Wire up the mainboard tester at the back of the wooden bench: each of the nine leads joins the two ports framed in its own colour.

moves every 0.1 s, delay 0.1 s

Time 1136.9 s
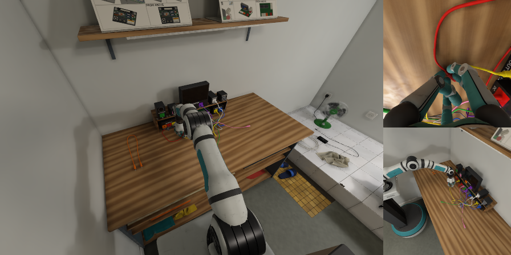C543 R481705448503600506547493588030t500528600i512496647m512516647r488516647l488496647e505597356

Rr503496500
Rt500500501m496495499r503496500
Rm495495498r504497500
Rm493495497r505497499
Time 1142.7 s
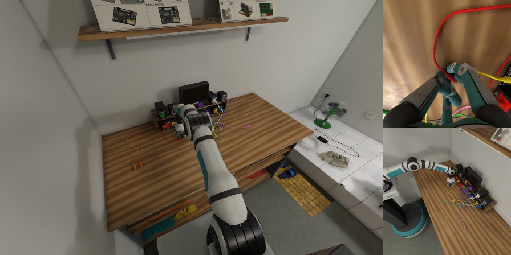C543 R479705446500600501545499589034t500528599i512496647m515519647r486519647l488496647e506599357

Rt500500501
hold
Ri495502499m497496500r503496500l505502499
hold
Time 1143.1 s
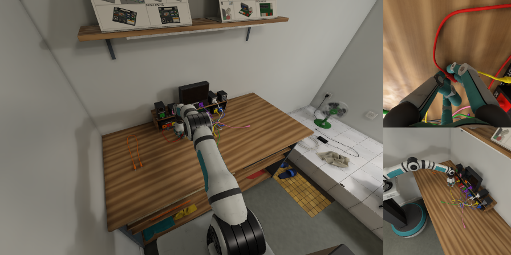C543 R479705446500600501545499589034t500527600i512496647m515519647r486519647l488496647e506599357

Rt500500499i496501500m497496500r503496500l504501500
Ri496501499m496496500r504495499l504501499
Ri495502499r505496499l505502499
Ri494502498m495497500r506496498l506502498
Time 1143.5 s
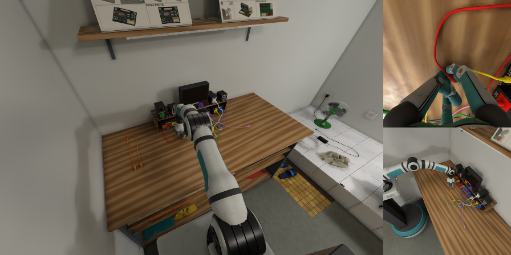C543 R479705446500600501545499589030t500528599i510497648m513516648r487516648l490497648e506599357

Ri492503497m494496499r507495497l507503497
Rt500500501i492503495m492495496r509494495l508503495
Ri494503496m490494495r510494495l506503496
hold
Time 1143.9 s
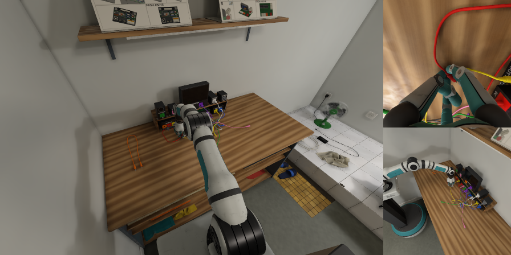C543 R483705446500600501544499590028t500528599i509497649m512515649r489514648l491497648e510598356

hold
R501499498
R501498498
R501497499
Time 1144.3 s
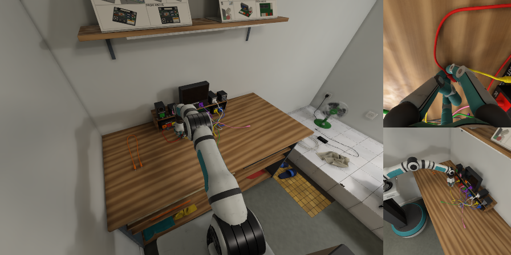C543 R479705446500600501545499589027t500527600i510497648m512515649r489514648l491497648e506599357

R500496500
R500495500
R501494499
R501493499
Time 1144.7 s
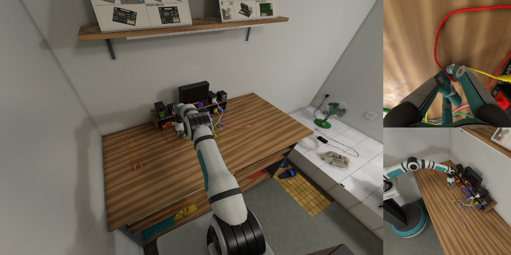C543 R479704446500600501545499589027t500528600i510497648m512515649r489514648l491497648e506598357

R501493499
hold
hold
hold
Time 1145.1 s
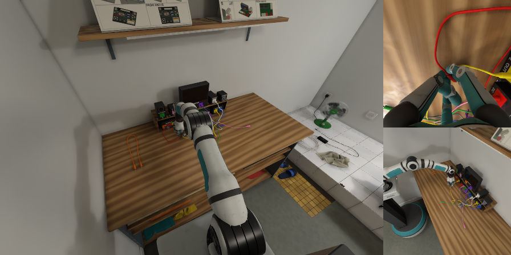C543 R479702446500600501545499589027t500528600i510497648m512515649r489514648l491497648e506597356

hold
R499497499500499499500
R497494498500496499500
R494493497502493499500
R493493496503490498500
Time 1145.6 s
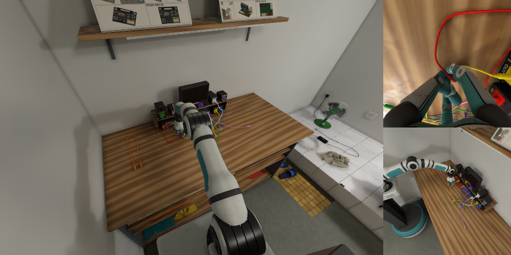C543 R478701446501600501542499591027t500528600i510497648m512515649r489514648l491497648e505597356

R491493497504487498500
R489494498505486499500
R487495499505484499500
R487496501505483499500
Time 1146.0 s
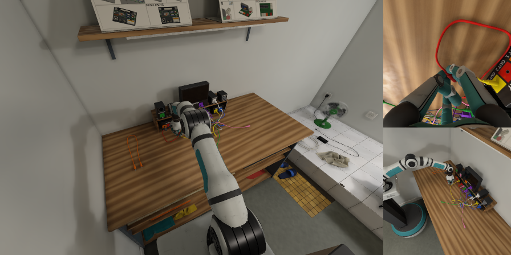C543 R474699445503600507526493596027t500528600i510497648m512515649r489514648l491497648e503592354

R487498503505483500500
R487499506506483500500
R487500508506484500500
R488501510505484501500
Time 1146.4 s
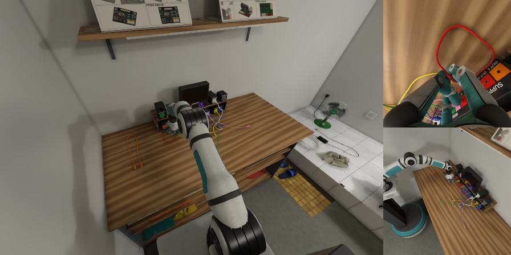C543 R468698447501599515500485599027t500528600i510497648m512515649r489514648l491497648e501590352

R490501512505483501500
R492501514506483501500
R493502515505484502500
R495502516505486502500
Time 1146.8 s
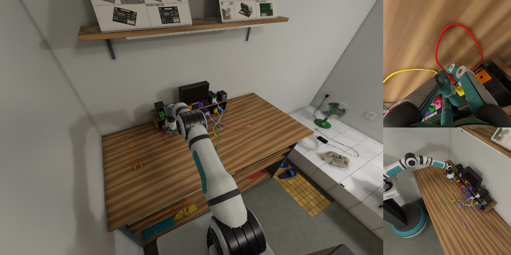C543 R463699452495597522476477594027t500528600i510497648m512515649r489514648l491497648e500593353

R497503513504488502500
R498501510503491502500
R498500508502495501500
R499500505
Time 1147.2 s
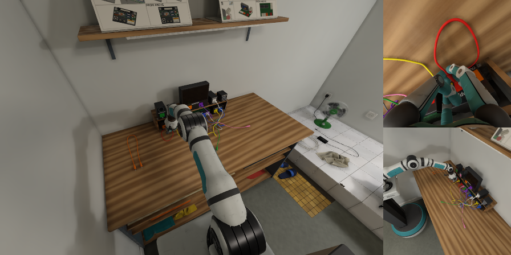C543 R461700458489596526461472588027t500528600i510497648m512515649r489514648l491497648e501598355

hold
hold
hold
R500499501501500501500
R499500502502500501500
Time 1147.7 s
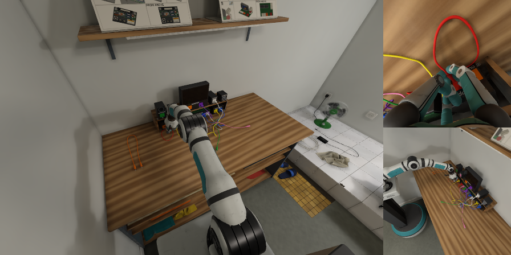C543 R460701460488596527459471586027t500528600i510497648m512515649r489514648l491497648e501600355

R499500503502500501500
R499499503
R499498503
hold
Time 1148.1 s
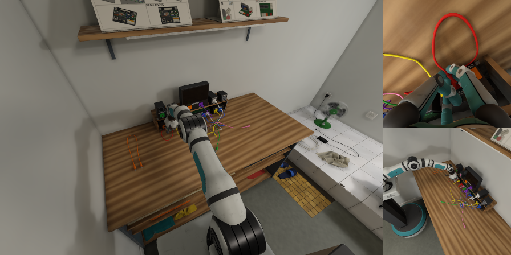C543 R460701462487595529459468586027t500528600i510497648m512515649r489514648l491497648e500601356

R500499501
R500498501
R500499501
hold
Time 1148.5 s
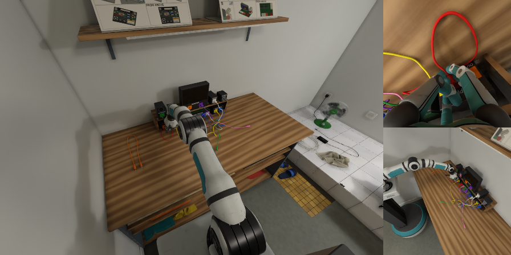C543 R459701463487595529459468586027t500528600i510497648m512515649r489514648l491497648e500602356

hold
R500498500i497501498m496498498r503499498l502502498
Ri497502498m495499498
Rr504500498
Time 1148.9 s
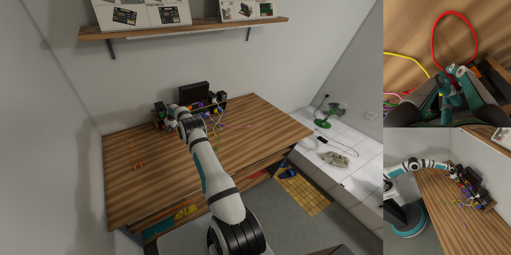C543 R459701463487595529459468586027t500528600i510496648m512514649r489513648l491497648e500603356

Ri496504497m493500497r507500497l504503497
Ri495504496m492500497r509500497l505504496
Rt500500499i494504496m490500497r510499497l507504496
R501498500501500501500
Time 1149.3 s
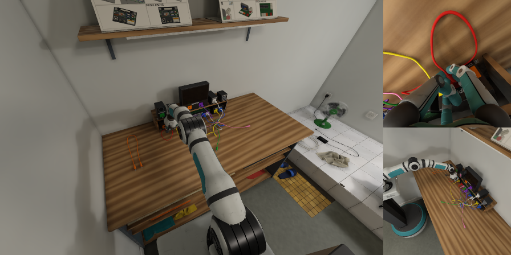C543 R459701463487595529459468586027t500527600i510497647m512515648r489514647l491497647e500603356

R501498500502500501500
R501498500502500501500
R501498500502500501500i497500499m497497498r502498499l501499500
R501497500502500501500t500500501i495499499m495494497r503497499l502499500
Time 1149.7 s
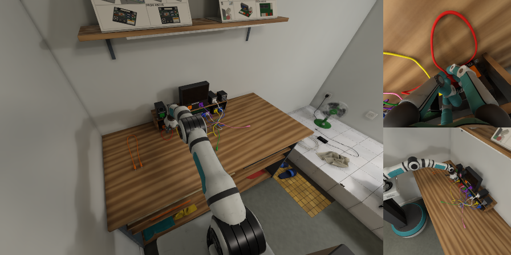C543 R459701463486594530460467585028t500528599i510498647m512516648r489514647l491498647e500601356

R501497500502499501500i493499498m492493495r505496498l503499499
R501498499502499501500i492500497m491493495r507497498l505500498
R502498499502500501500i491502495m490495495r510497497l508502496
R501498499502500501500i494504496m489496495r511498496l509503495
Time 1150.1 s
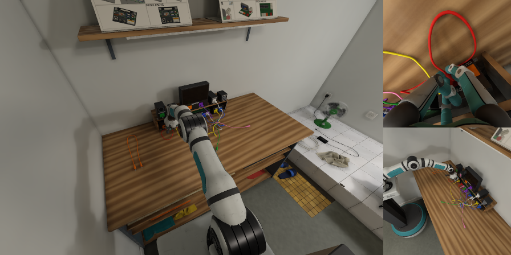C543 R459700463484593533459464584025t500528600i508495648m511512647r488512647l490496648e501599355

R501498499502500501500
hold
R501498500501500501500
hold
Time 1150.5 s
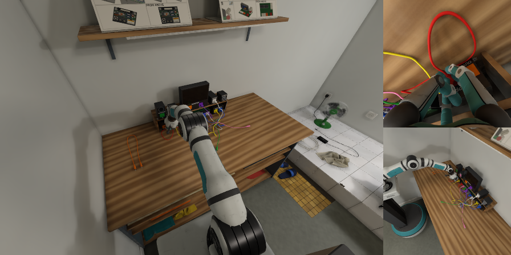C543 R459700463483592535460461583025t500528600i508496647m511512647r488512647l491496648e501597355

hold
R500499500
R499499500500499500500
R499499501
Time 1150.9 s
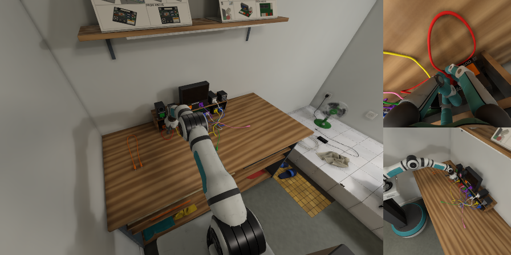C543 R459700463483592535460461583025t500528600i508496647m511512647r489512647l491496648e501597355

hold
R500498501501500500500
hold
Rt500500498i499503498l502503498
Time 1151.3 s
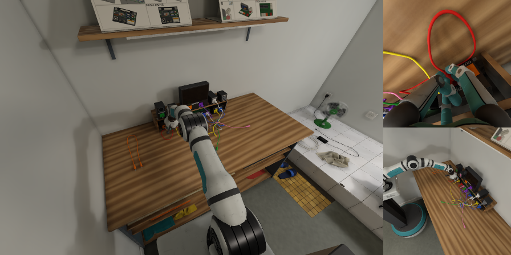C543 R458700464483592535459461583024t500527600i508496648m511512647r489512647l491495648e501598355

Rt500500499i499504498l503505498
Ri499506498l504506497
Ri497508497l505508496
Rt500500501i495509496l506509495
R499498501501500501500i494509495l508510494
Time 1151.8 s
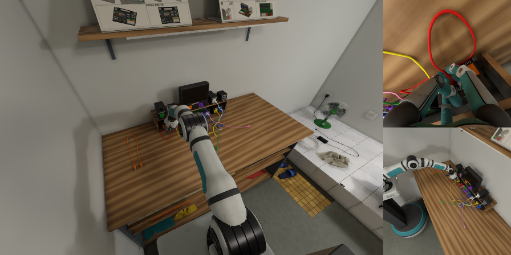C543 R458700464483592535459461582024t500528599i509497647m511512647r489512647l491496647e501598355

R498498502i492509495l509510494
R498498503501500501500i491509495m489495495l509510493
R498498504i490508494l510510493
Ri489508493
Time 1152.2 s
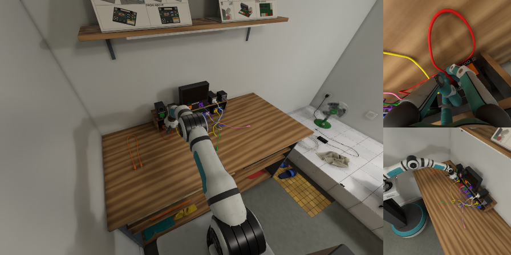C543 R458700464482592536460460582025t500528600i509498647m511513647r489512647l492497647e501598355

hold
hold
R498497504502500501500
hold
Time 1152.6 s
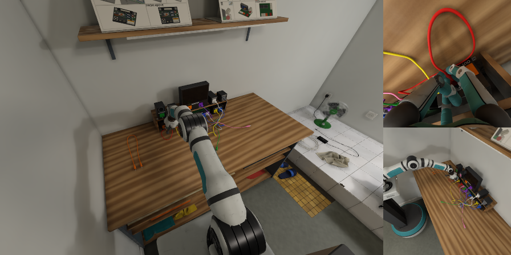C543 R458700464482592536460460582025t500528600i509498647m511513647r488512647l491497647e501598356

R497497505502500501500
R497496506
R498497505
R498497504502500501500
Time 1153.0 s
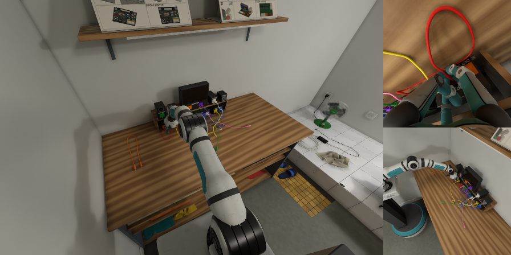C543 R457700465482591537460459582025t500528600i508497647m511513647r488512647l491497647e501599356

R497497504
hold
hold
R499497501
R500497499
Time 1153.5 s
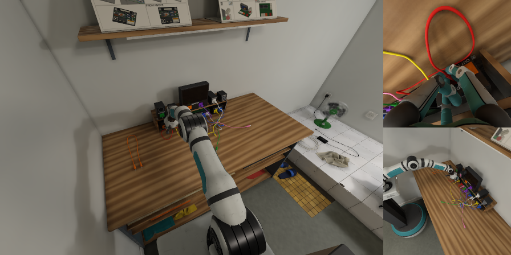C543 R459702466481591537460458582025t500528600i508497647m510512647r488512647l491497647e503601357

R501497497
R502497495
hold
R501498497
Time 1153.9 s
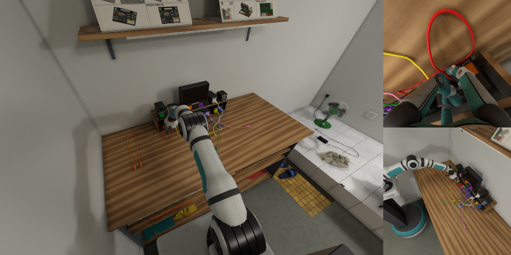C543 R458700464481590538460457581027t500528600i508500647m510514648r488514648l491500647e501596355

hold
hold
Ri511496501m503504500r498502500l489496501
Rm505507500r497504500
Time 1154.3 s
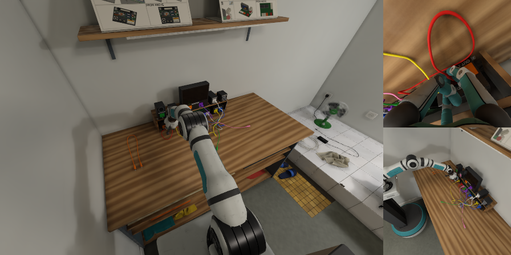C543 R458700464481590538461457581027t500528600i508501647m510515648r488515648l491501647e501596354

Ri511496501m507510500r497505500l489496501
Ri511496500m505507500l488496500
Ri506498500m500500501r500501500l495498500
Ri503498500m498496500l499498500
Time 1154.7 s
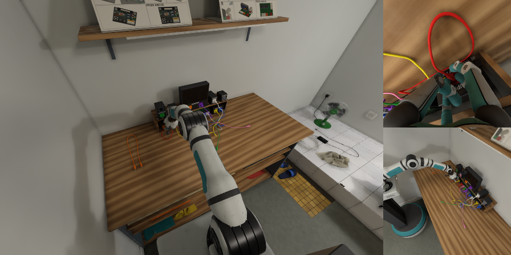C543 R461699463481590538460457581038t500528600i519497647m516523648r485520648l480497648e505595354

Rm495493499r501498499
Ri499498500m498497499r501499499
Rr501500499l501499499
Rm501502499
